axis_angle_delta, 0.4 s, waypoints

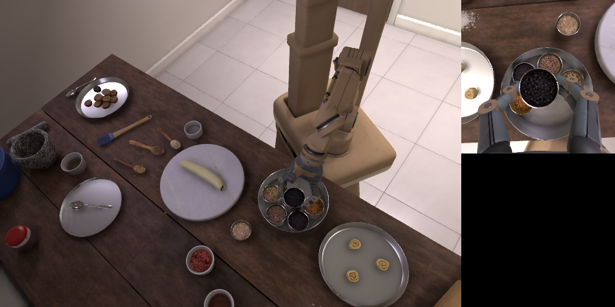R 275 -267 96, 25 -45 -86, -87 -49 0, 49, tips 0 -31 122, 10 31 123, -10 32 123. Camera 586 -449 874, -55 8 -83, 34 93 -13

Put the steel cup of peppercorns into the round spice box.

position: -3.9 6.4 -1.1; rotation: 0.65 0.36 -0.66 3.7; gripper: 3.4; thumb: 0.0 1.0 -0.2; index: 0.0 -0.8 -0.1; middle: 0.0 -0.7 -0.1
